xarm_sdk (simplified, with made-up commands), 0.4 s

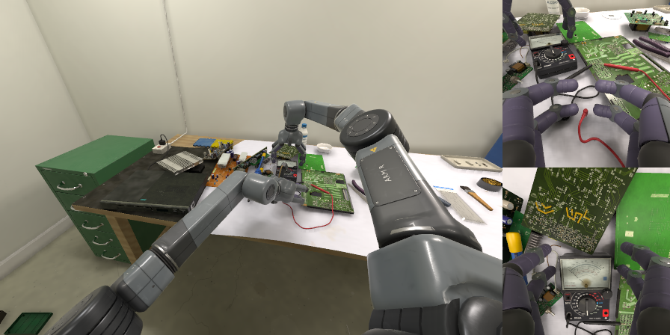R 741 -675 44, 15 -14 -98, -70 -72 0, 117, tips 22 -68 176, 22 68 176, -22 68 176, -22 -68 176. L 555 -529 33, 28 -81 -52, -94 -34 3, 24, tips 22 21 155, 22 -21 156, -22 -21 156, -22 21 156. Camera 126 -50 505, 72 -47 -51, -55 -84 0
right.set_servo_cartesian([741.2, -675.2, 44.4, -179.9, -12.0, -44.2])
right.set_gripper_position(655)
right.move_thumb(22.1, -68.2, 175.5)
right.move_index(22.1, 67.6, 175.8)
right.move_middle(-22.1, 67.6, 175.8)
right.move_ring(-22.1, -67.7, 175.8)
left.set_servo_cartesian([554.9, -528.7, 33.4, 176.6, -58.9, -67.3])
left.set_gripper_position(133)
left.move_thumb(22.1, 21.5, 155.4)
left.move_index(22.1, -21.4, 155.6)
left.move_middle(-22.1, -21.4, 155.6)
left.move_ring(-22.1, 21.2, 155.7)

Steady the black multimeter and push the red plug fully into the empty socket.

right.set_servo_cartesian([741.3, -675.5, 37.8, -179.9, -12.0, -44.2])
right.set_gripper_position(660)
right.move_thumb(22.1, -68.3, 175.5)
right.move_index(22.1, 68.1, 175.8)
right.move_middle(-22.1, 68.1, 175.8)
right.move_ring(-22.1, -68.1, 175.8)
left.set_servo_cartesian([554.8, -527.7, 29.9, 176.6, -58.9, -67.3])
left.set_gripper_position(139)
left.move_thumb(22.1, 21.8, 155.6)
left.move_index(22.1, -22.3, 155.9)
left.move_middle(-22.1, -22.3, 155.9)
left.move_ring(-22.1, 22.5, 155.9)
